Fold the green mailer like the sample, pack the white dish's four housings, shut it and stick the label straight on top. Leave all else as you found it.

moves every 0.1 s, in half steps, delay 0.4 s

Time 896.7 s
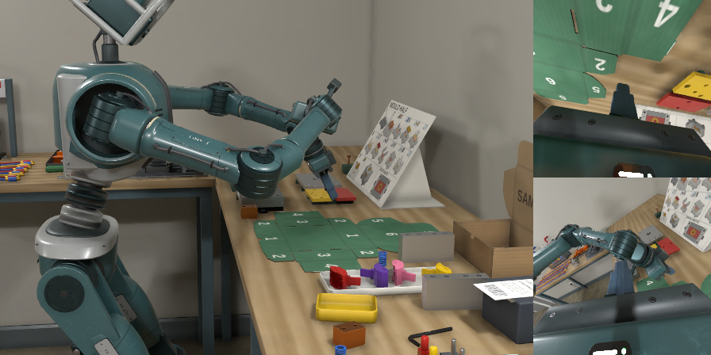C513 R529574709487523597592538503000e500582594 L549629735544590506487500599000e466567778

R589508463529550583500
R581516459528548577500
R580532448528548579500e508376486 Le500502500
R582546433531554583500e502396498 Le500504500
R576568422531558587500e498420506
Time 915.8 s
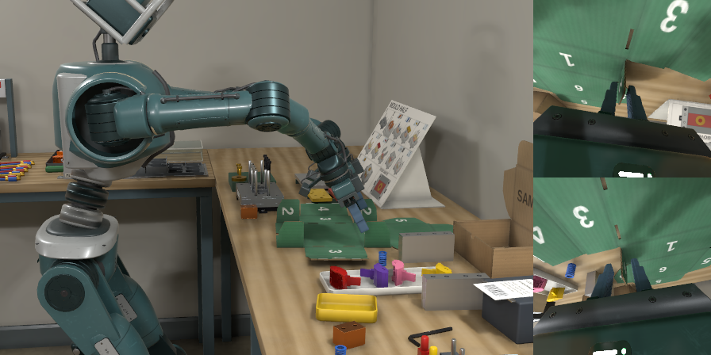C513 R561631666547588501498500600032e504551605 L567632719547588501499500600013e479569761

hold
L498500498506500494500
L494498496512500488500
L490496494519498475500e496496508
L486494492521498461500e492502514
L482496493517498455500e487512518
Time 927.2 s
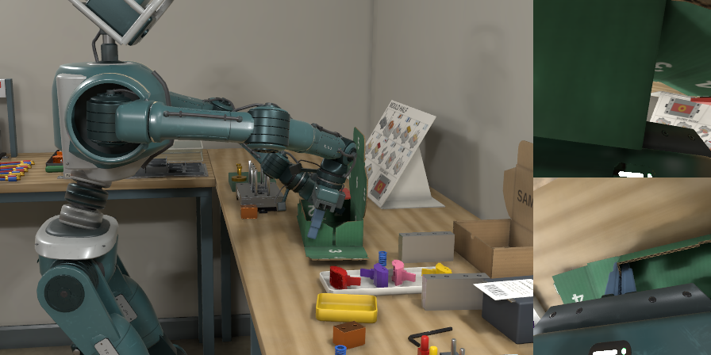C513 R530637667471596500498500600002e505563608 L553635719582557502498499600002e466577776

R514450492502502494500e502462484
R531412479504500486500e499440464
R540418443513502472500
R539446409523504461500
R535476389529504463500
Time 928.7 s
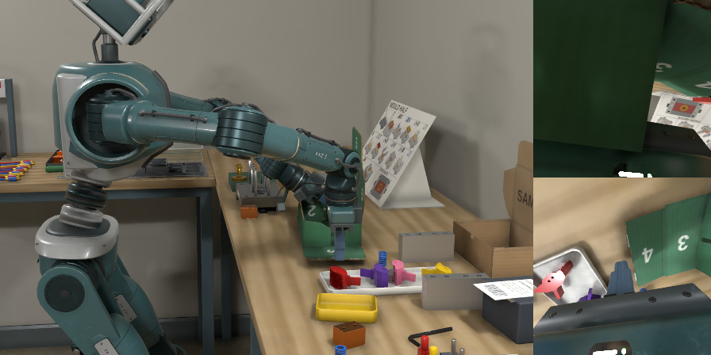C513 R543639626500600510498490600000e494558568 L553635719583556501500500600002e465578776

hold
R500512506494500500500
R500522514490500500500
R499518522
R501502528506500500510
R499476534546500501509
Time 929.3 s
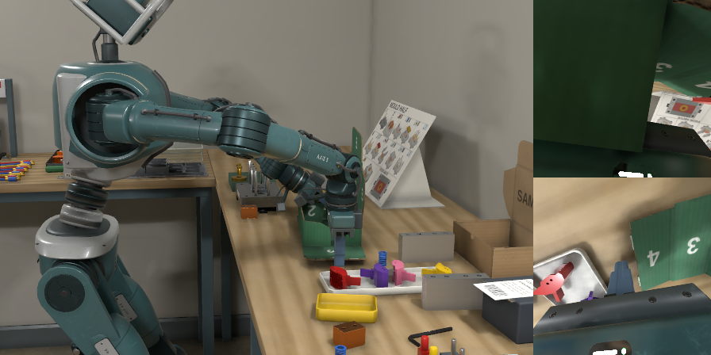C513 R543640625500600508498492600000e495558570 L553635719583556501500500600002e465578776

R499450540582500503523 L500512500
R500430558580500500500e458524437
R500428572558500500527
R502444578548500499500
R500472570546500501524
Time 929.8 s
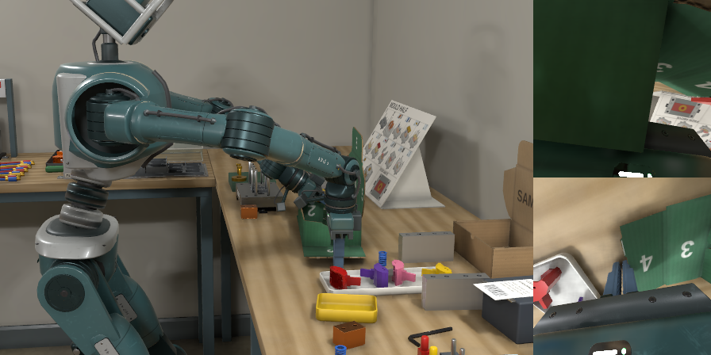C513 R543641631500599516498484599007e495561570 L553635720582557501499499600002e465577776

R502492566542502501500
R502500572534502501510
R502500580512500500500
R499498582490500500497e538480555
R500504572466502497500e548442568
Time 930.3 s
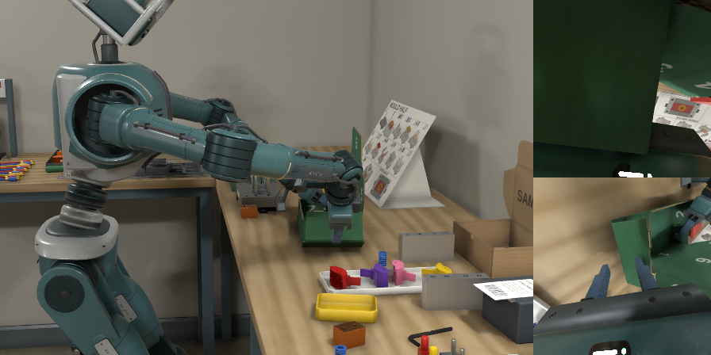C513 R542626647499575566498434575049e489568562 L553635720582557502498499600002e465578776

R502514552446506492500
R507520528434510484500
R510522508431512476496
R512524496433514466500
R516522493439512458492
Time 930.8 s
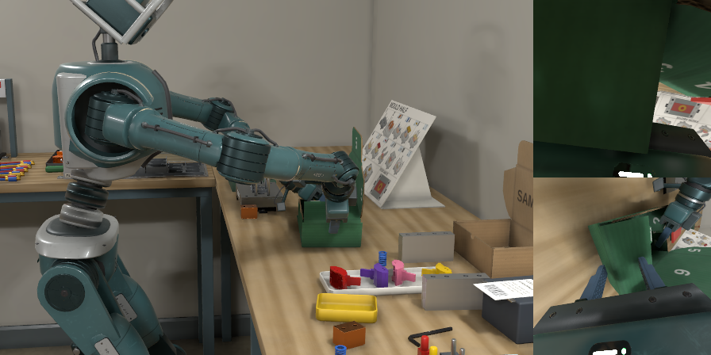C513 R542625666499570572499428570056e496568574 L553635719582557501499499600002e465578776

R520518491443508452500e505452608
R520516487446504448492e501478602
R518514485458498451500e502514564
R516514485471496457492e503534528
R513514482485496470500e504532508
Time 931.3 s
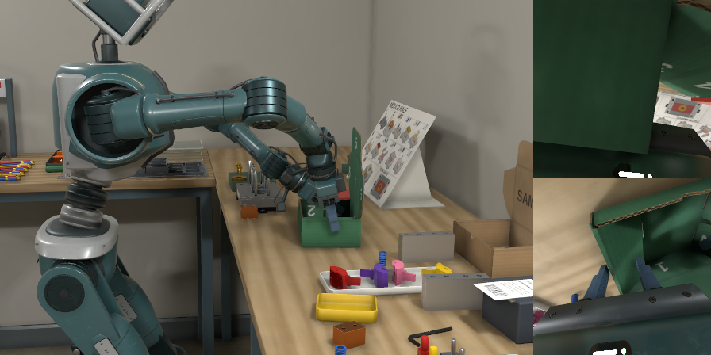C513 R544631671527595516497485599045e504547599 L553635719582557501499499600002e465578776

R510512484493496480497e504528496
R506512490498498488500
R504514492
R504522492
R502526494
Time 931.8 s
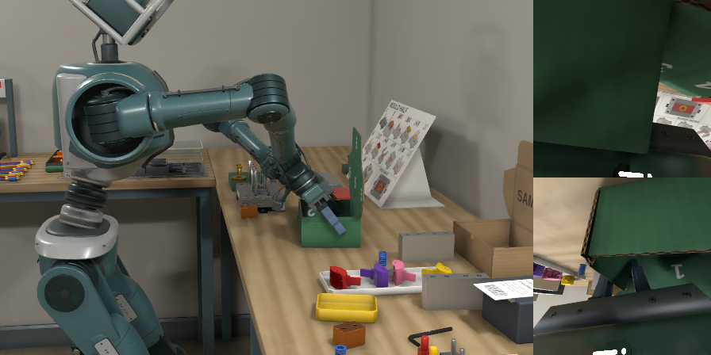C513 R548634668563576486498520598029e504549614 L553635719582557501499500600002e465578776

R500524494
R500520494498502504487e500522496
R500520494
hold
hold
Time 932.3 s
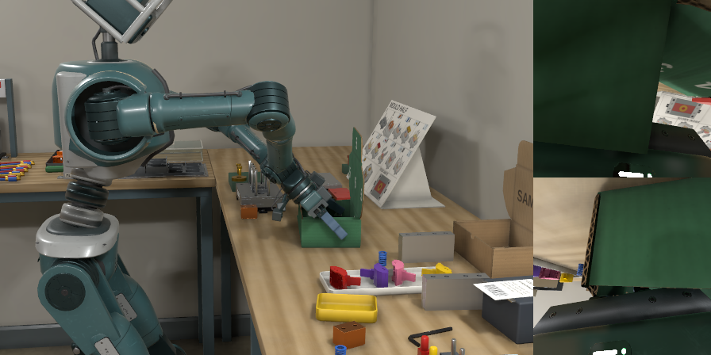C513 R549636667568572487498520598027e504553614 L553635719582557501499500600002e465577776

hold
hold
hold
hold
hold
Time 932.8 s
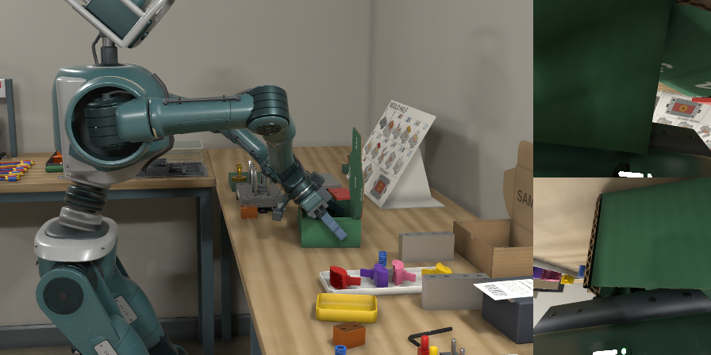C513 R549637667567573487498519598019e504554612 L553635719582557501499499600002e465579776

hold
hold
R502518500
hold
hold
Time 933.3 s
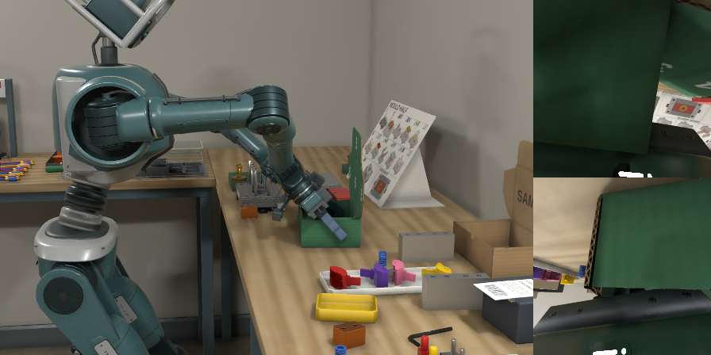C513 R549637666567573487498519598018e504554612 L553635719582557501499499600002e465579776

R502522500
R502528500
R502532500
R502534500498500500510
R502534500498500500507
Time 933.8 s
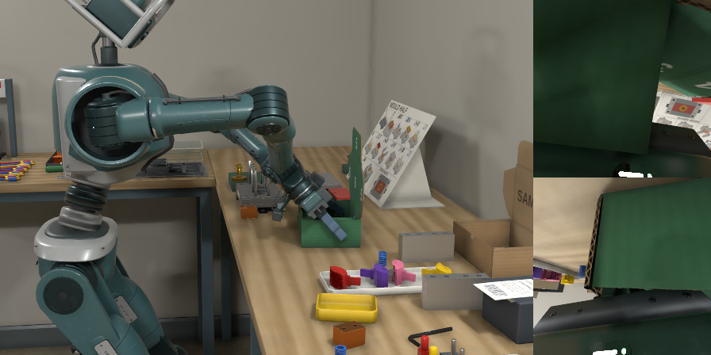C513 R549637666567573487498520598018e504554612 L553635719582557501499499600002e465579776

hold
hold
hold
R502530498
R504536498
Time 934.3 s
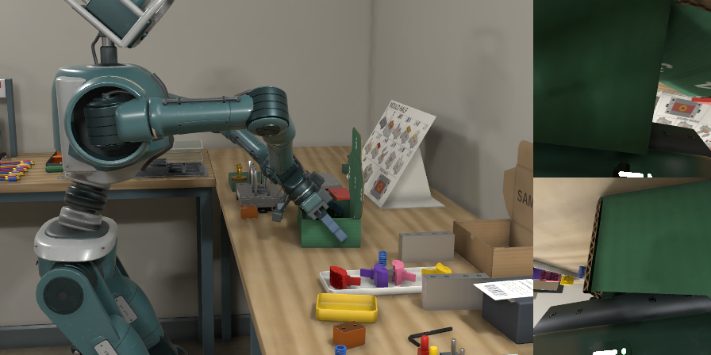C513 R549638667566574487498520598025e505555612 L553635719582557501499499600002e465579776

R504540498
R504540498
R504540498
L502510500500500494520
R504530498 L502508500500500500500
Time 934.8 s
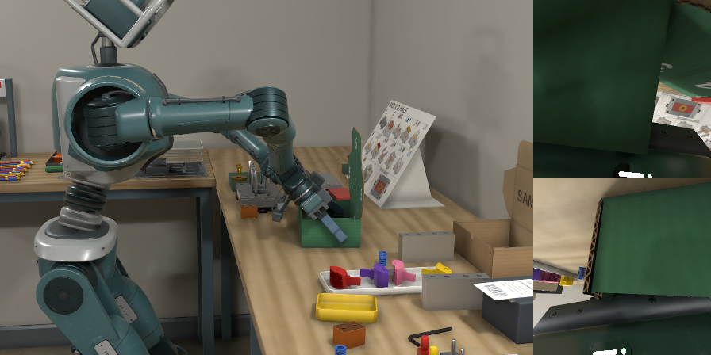C513 R549638667566574487497520598025e505555612 L553635719582557501499499600002e465579776

R504518498498502494497 L502506502500500508500
R504512498 L484478507500500512500
R504512498 L458438511498500514500
R504512498 L447432524495502528500
L455450539491502546500
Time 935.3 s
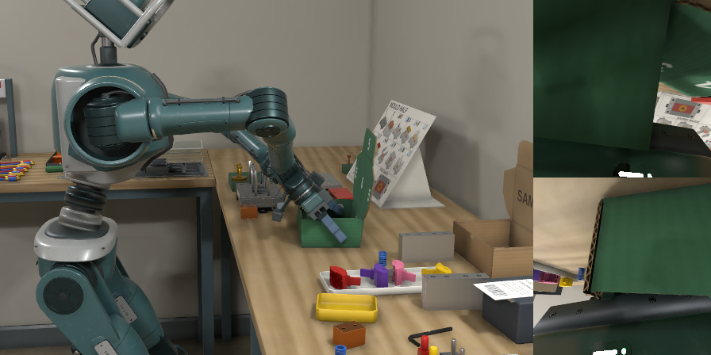C513 R549638667565575487497520598025e505555612 L552635719581558501499500600020e465578776

L466464553486504556478e469464527
L476474565482506561500e475482519
L485488584478508561500e488490510
L503498598474510555500
L511522602476510549500
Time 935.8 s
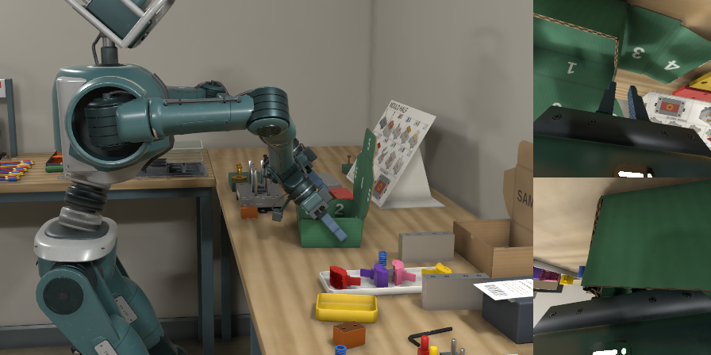C513 R549637667566574487497520598022e505555612 L542622726562578497500504600022e460566784

L513548592487508544500
L510574572503506534500
L505596546521504523500
L501584524526502513500
L502546510
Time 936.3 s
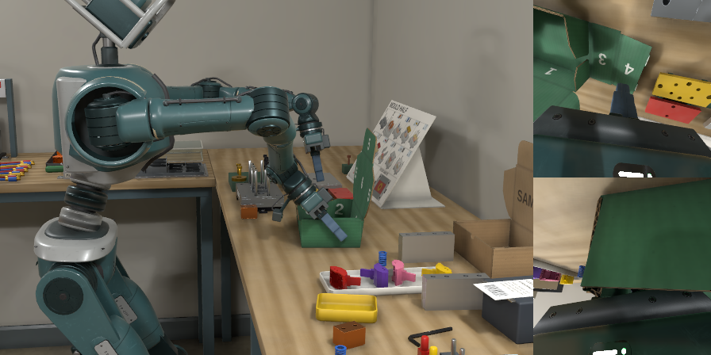C513 R549637667567573487497520598022e505555612 L540623750515596476500524597000e458565785

L504512504506500500500
hold
hold
hold
hold
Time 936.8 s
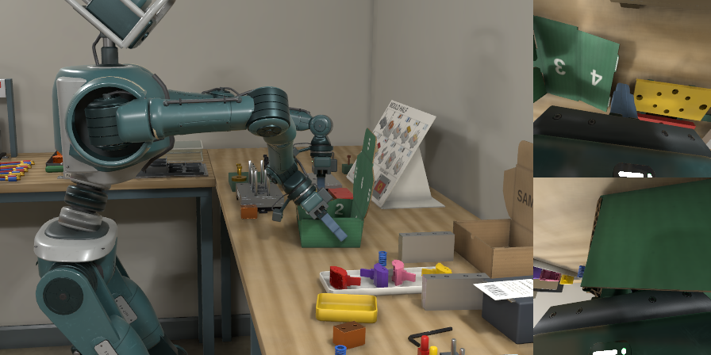C513 R549637667567573487498520598022e504555612 L541639759500599488499512599000e467571777

hold
L502504500
hold
hold
hold
R500510498498502498503
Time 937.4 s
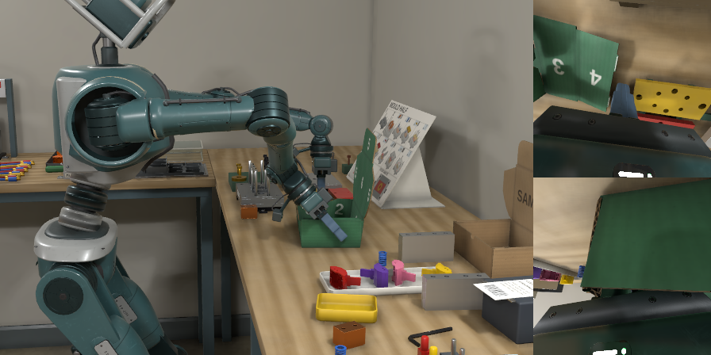C513 R549637667567573487498520598022e505555612 L541639759500599489499511599000e467571777

R496504498
R496506500 L502502500
R498510500
R498514500
R498516500502500500489e500502504
hold
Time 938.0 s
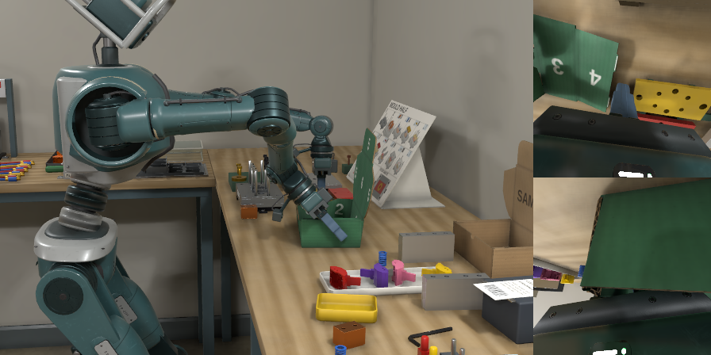C513 R549637666567573486498521598025e505555612 L541640759500599489499511599000e467571777

hold
hold
R498516498
R498516498496502500495
hold
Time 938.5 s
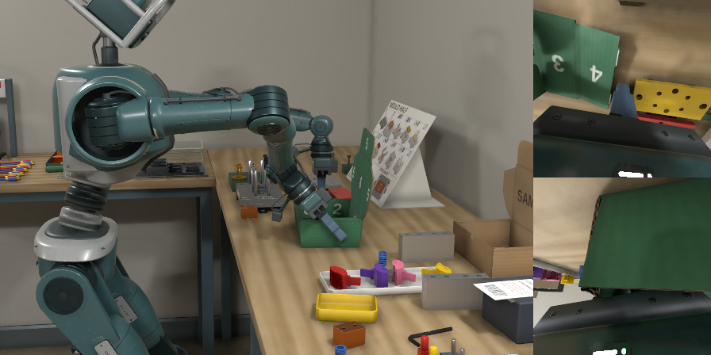C513 R549637667567573486498520598019e504554613 L541640759500599489499511599000e467571776

hold
R498522498
R498528498
R498530498 L502502500
R498532498496502500510
R498532498496502500507
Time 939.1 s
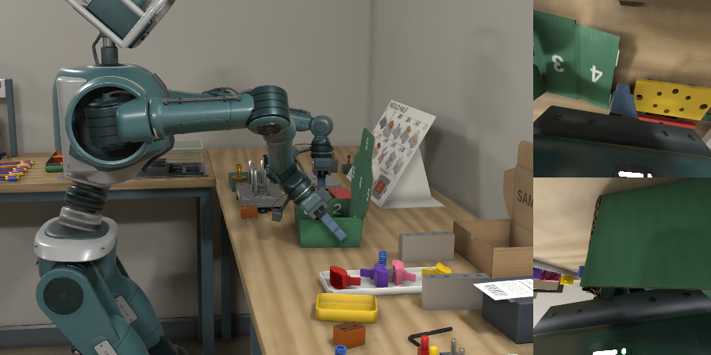C513 R549637667567573487498519598018e504554612 L541640759500599489499511599000e467571776

hold
hold
R500528498
R500534498
R500540498
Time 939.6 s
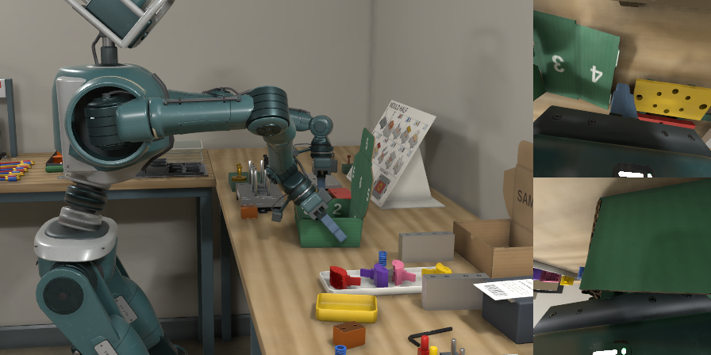C513 R549638667566574487498520598025e504555613 L541640759500599489499511599000e467571776

R500542498
R500544498
R500544498
R500540498
R500528498
R500516498498502492497
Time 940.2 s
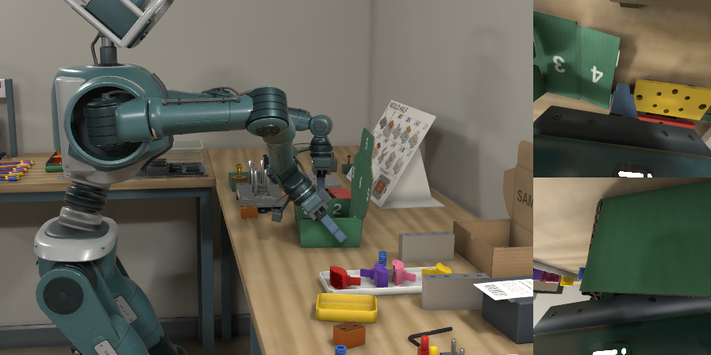C513 R548638667565574487497520598025e504555613 L541639759500599489499511599000e467571776

R502510498
R502510498
hold
R500512498
hold
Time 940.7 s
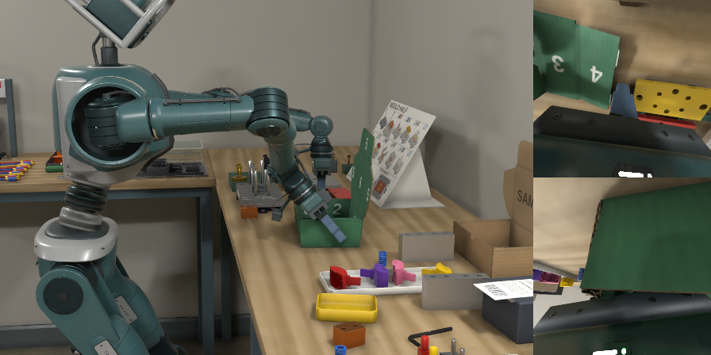C513 R548638667565575487497520598023e505555612 L541640759500599489499511599000e467571776

hold
hold
L502480494
L502458486500506500525e498472504
L501438476502532496500
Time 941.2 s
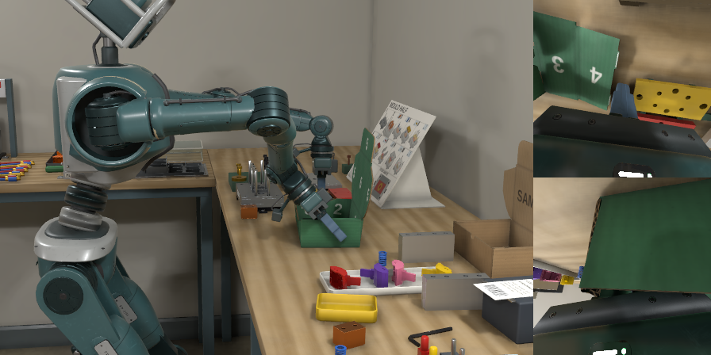C513 R549637667566574486498520598022e505555612 L541640759500599489499511599000e467571776

L497432464502560494540
L496438446504576494540
L494452430504580496540
L494462420504580496540
L493470416504580494539e521482479
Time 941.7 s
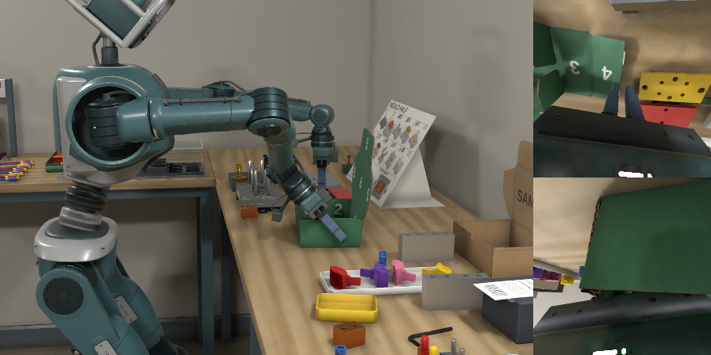C513 R549637667567573486498520598022e504555612 L541629755500599489516510598016e468566777

L495476414504582494500e527482471
L499486416506584496500e531490463
L500514426508588498500e531502459
L502538442508584500500e525514463
L501544468504552500500e517514477
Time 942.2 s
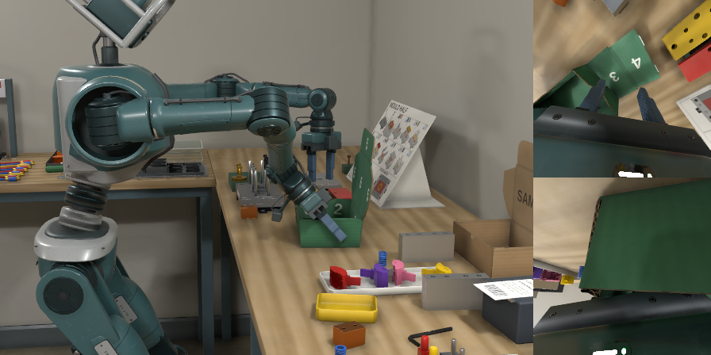C513 R549637667567573486498521598022e504555613 L539617735500600494579504561061e471561774

L502538490500520500500e502514494
L502532500
L502528500
L500520500
L500518502500498500493
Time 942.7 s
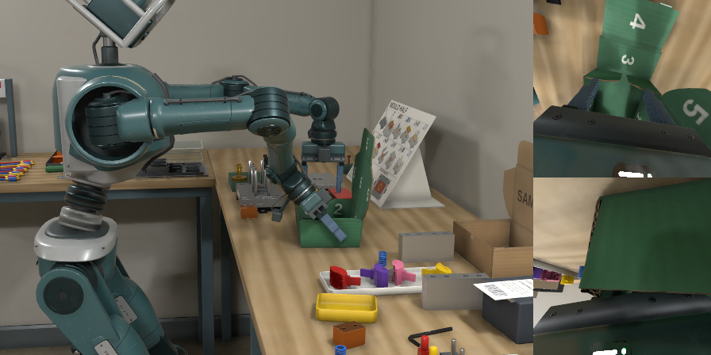C513 R549637667567573486498520598022e505555613 L539623720499600500600501502078e478561764

L500518502
L500518502500500504484
L500518502
L498514502
hold
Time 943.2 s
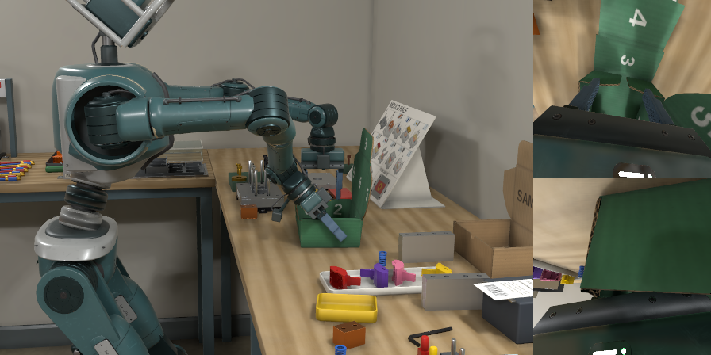C513 R549637667567573486498521598022e505555613 L539627720500600499600500501072e478564764

hold
hold
R498512498
R498510498500500500490
hold
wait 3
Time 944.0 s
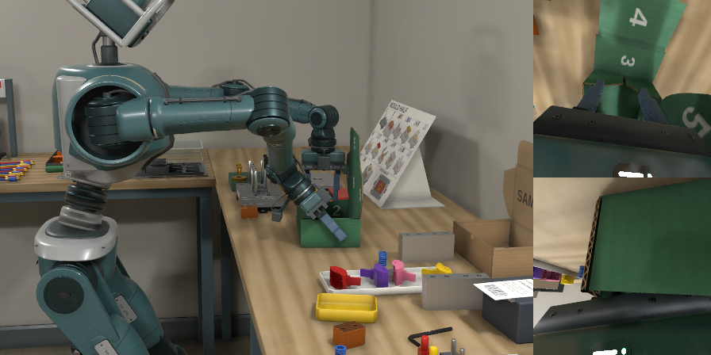C513 R549637667567573486498520598022e505555613 L539627720499600499600501501061e478564764

hold
hold
R500516500
R500522500
R500524498
R500526498494502498510
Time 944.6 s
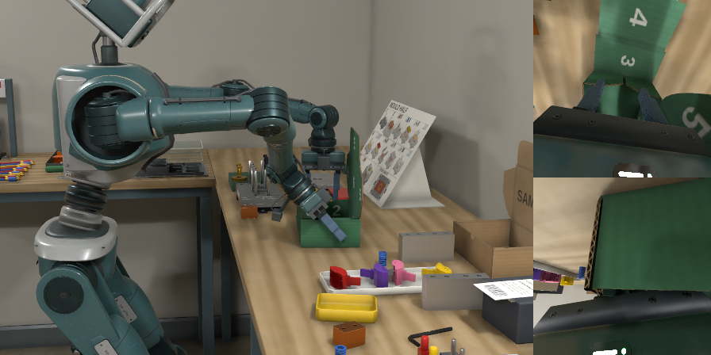C513 R549637667566574488498519598017e505554612 L539627720499600499600501501061e478564764

R500528498494502498508
hold
R500520500
R500520500
R500528500
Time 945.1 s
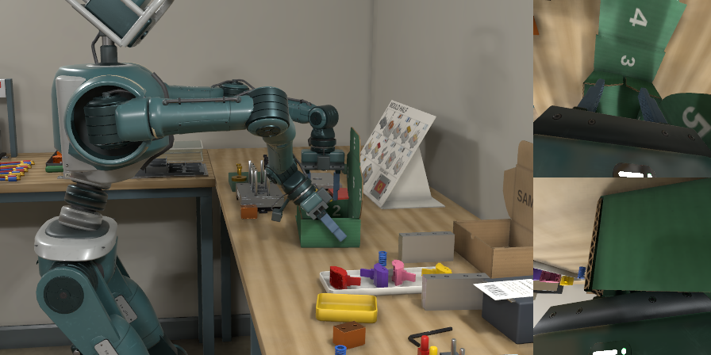C513 R548638667566574487497519598023e505555612 L539627720499600499600501501061e478564764

R500534500
R500538500
R500538500
R500538500
R500534500
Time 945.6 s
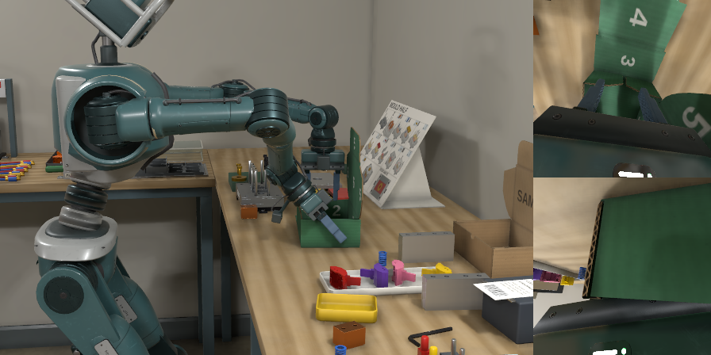C513 R548638666566574486498521598025e505555613 L539627720499600499600501501061e478564764

R500522500e500510514
R502508500498502494497e498498510
R502502500 Le498506502
R500504500
R500504502
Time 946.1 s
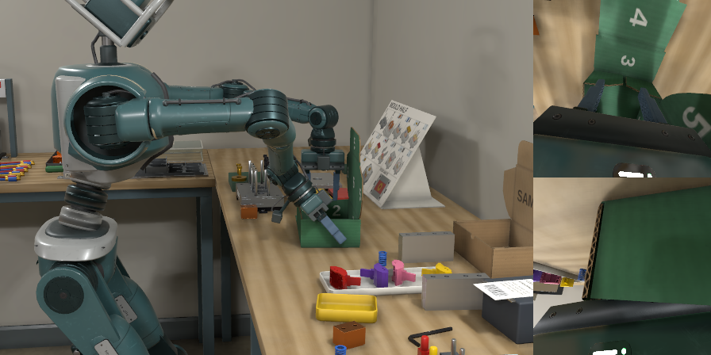C513 R548639666565575486497520598025e505556612 L539627720499600499600501501060e478564764

hold
hold
hold
hold
L500500502
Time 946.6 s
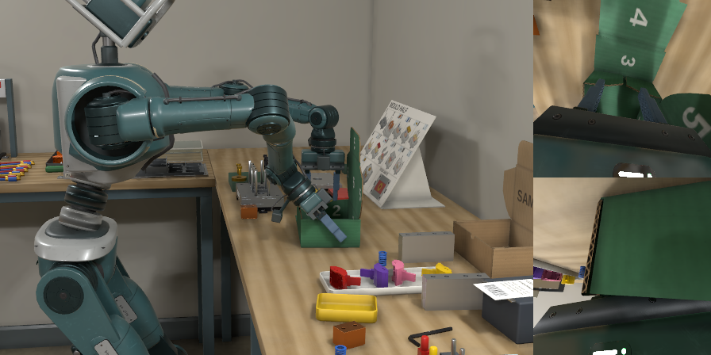C513 R549638666567573485499521598022e504554614 L539627720499600499600501501060e478564764

L500486502500498500490
L500470506
L498462512500496500460
L499474524496474504460
L501488536490450506460
L501496544488440508467e479498527
L501498546488438508500
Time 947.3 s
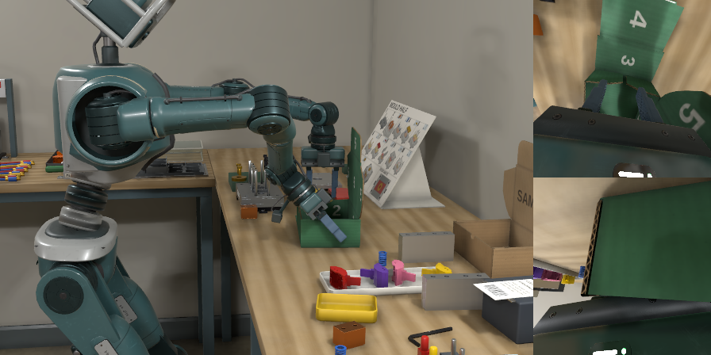C513 R549638666567573485498521598022e504554614 L539624720499600499600501502050e478563765

R500508500502500500500 L503498546490438506500
L503500546490440506500
L503504546490438506500
L503508544490438506500
L501512546490438508500
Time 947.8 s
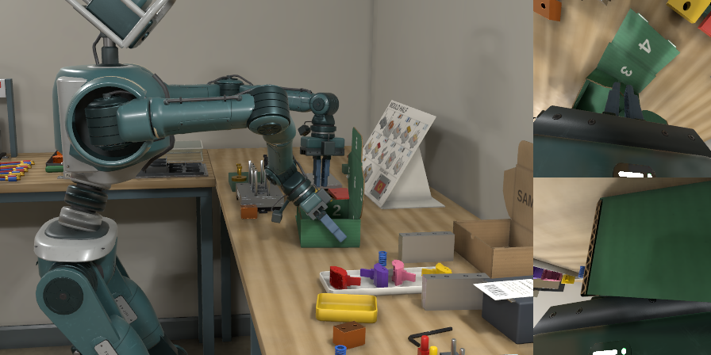C513 R549638666567573485498521598022e504554614 L539620730496599490590508542006e474562771

L503512546490438508500e473504523
L505512548490438506500e473504523
L503518546492440506500e475502521
L501536548498446508500e484510513
L503554548508456510500
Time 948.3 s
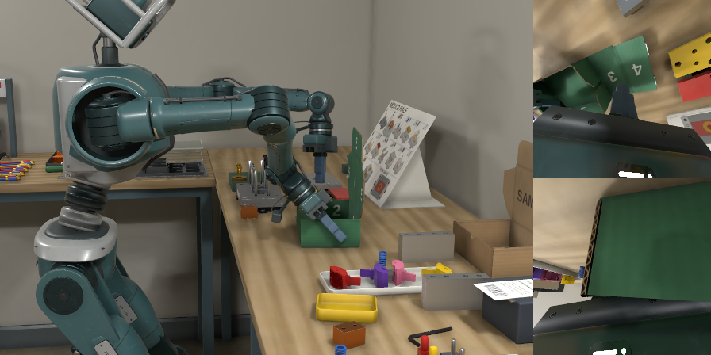C513 R549638666567573486498521598022e504554613 L539621741499598480557517580000e467565777

L503574538518476511500
L501578528522494511500
L500552516516500506500
hold
hold
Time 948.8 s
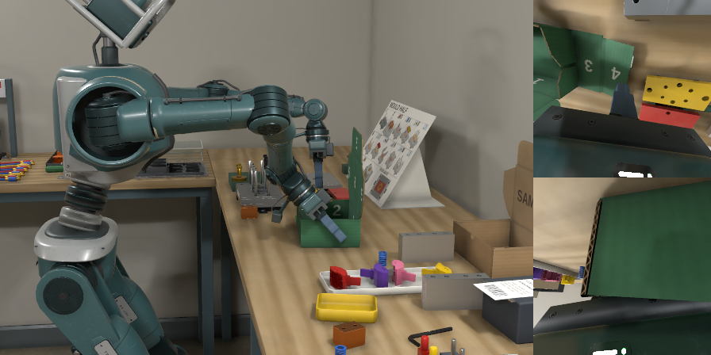C513 R549638666567573486498521598022e504554613 L539629755504597478502522597000e463567781

hold
hold
hold
hold
hold
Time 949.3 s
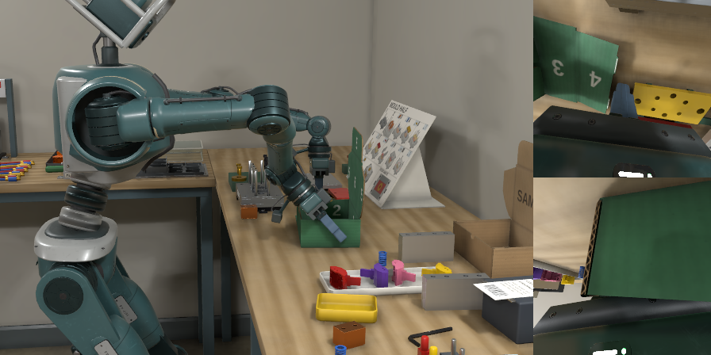C513 R549638666567573486498521598022e504554613 L539640759500599488498512599000e466570778

hold
L500500500
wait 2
L500512494504500500500
L500522490506500500500
L500520484
L501504482496500500510
L501476476462500499509
L501450464428500500522
L504434444428502498500e490510508
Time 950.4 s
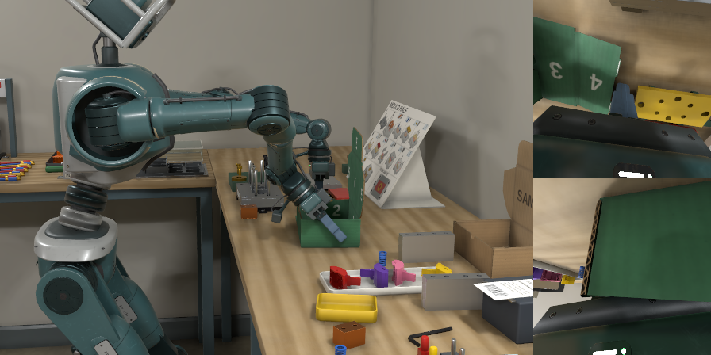C513 R549638666567573486498521598022e504554613 L539642757500600491498509600000e466571777

L504430432446500498531
L502446428454500499500
L502474432454500499529
L502494430458500499500
L502500428468500499514
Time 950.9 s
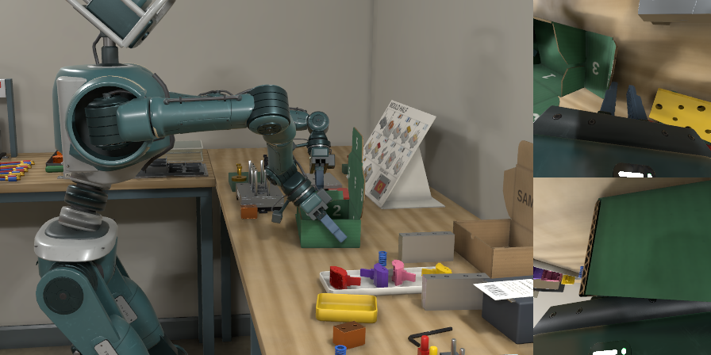C513 R549638666567573486498521598023e504554613 L539632748501587450499550587023e464573779

L502500420488500500500
L503500418510500500496e516492490
L504506430534498499500e520466493
L504512450554494496500
L507520474564492488500
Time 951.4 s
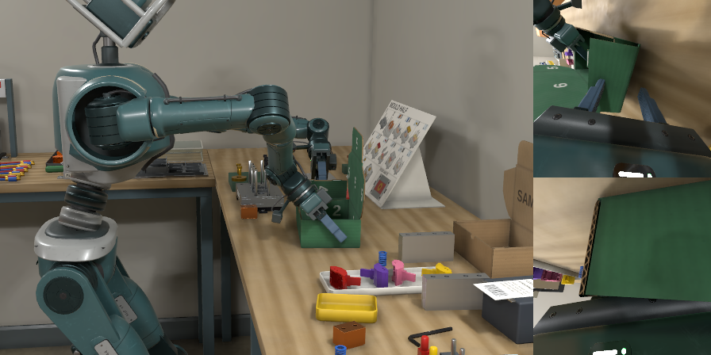C513 R549638666567573486498521598023e504554613 L540626729502564424499576564059e464579777

L510524492569490480496
L514524502567488468500
L516522506563488460493
L518518513559492454500
L519514517556498452492
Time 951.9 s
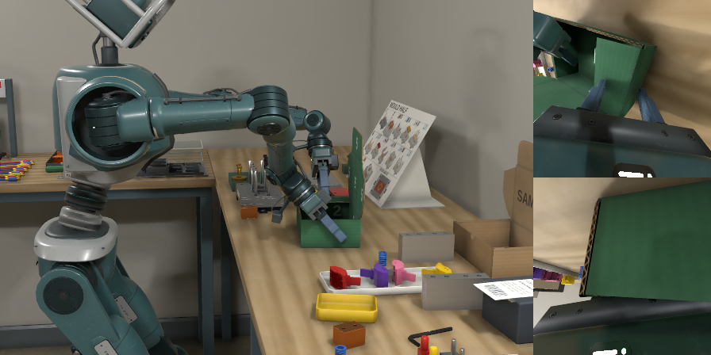C513 R549638666567573486498521598023e504554613 L541628715510589457500544590052e469571775

L519512521543500453500
L517512521529502457492
L513512518517504467500e496512504
R498508500 L511512518511504478497
L509512516
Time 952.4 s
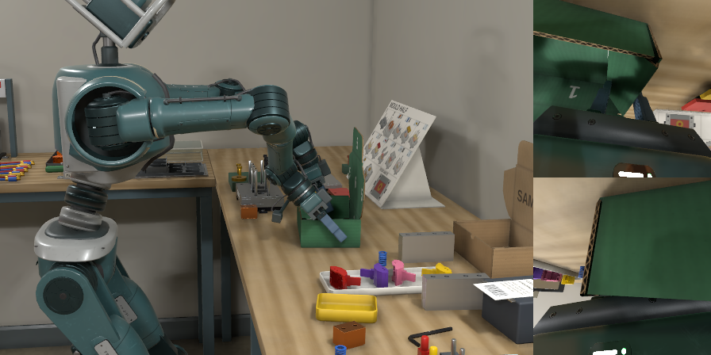C513 R549638666567573486499521598023e504554613 L545632717548587509500490600037e474564771

L506516516502498496497
L506520512
L504526512
L502522510
L502518508502498504487
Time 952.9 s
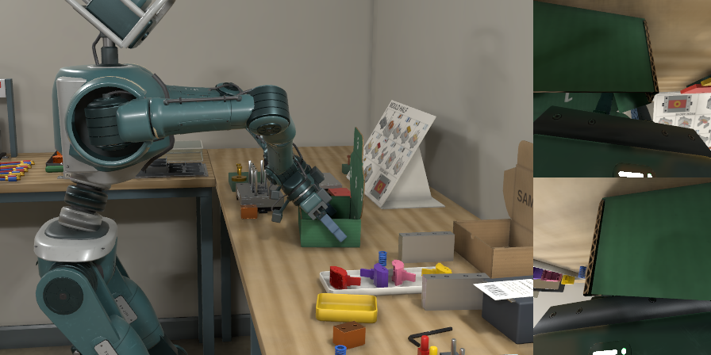C513 R549638667567573485499521598022e504554614 L547634719567573515500480598027e473566771

L502514508
hold
hold
L502514504506496500500
L502514504506496500493
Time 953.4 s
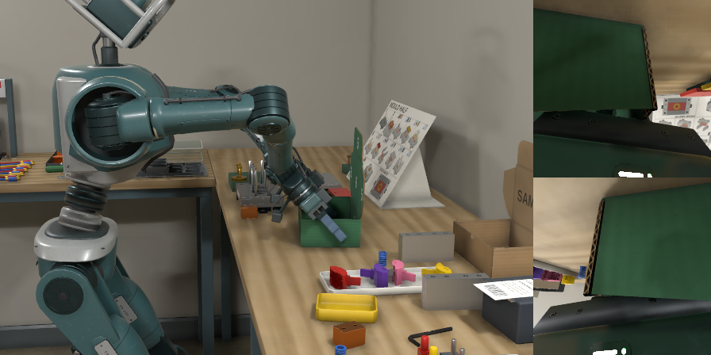C513 R549638667567573485499521598022e504554614 L547636720567573515500481598021e473568771

hold
hold
hold
hold
hold
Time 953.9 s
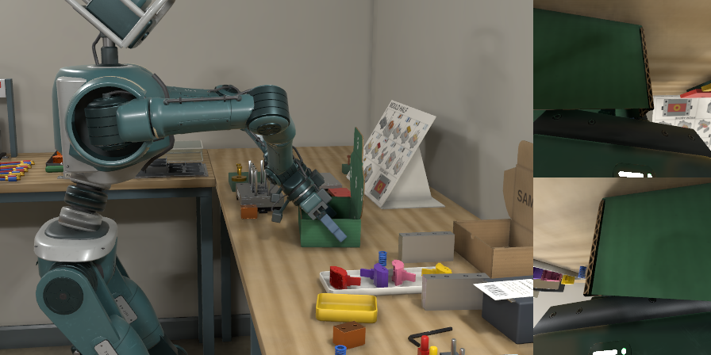C513 R549638667567573485499521598022e504554614 L547637720567573514500481598018e472568772

hold
hold
hold
hold
hold
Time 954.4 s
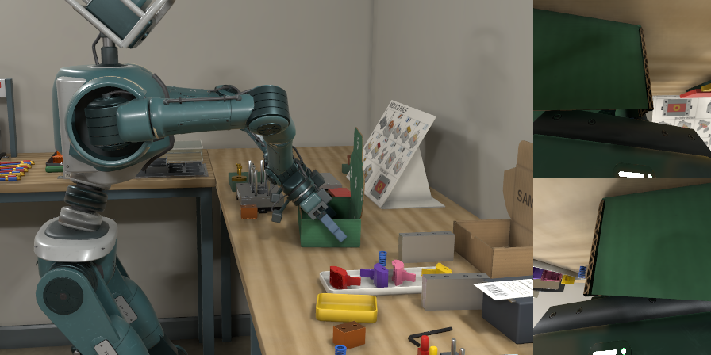C513 R549638667567573485499521598022e504554614 L547637720567573514500481598017e472568772

L502518500
L502524500
L502526500
L502528502506498500510
L502528502506498500508
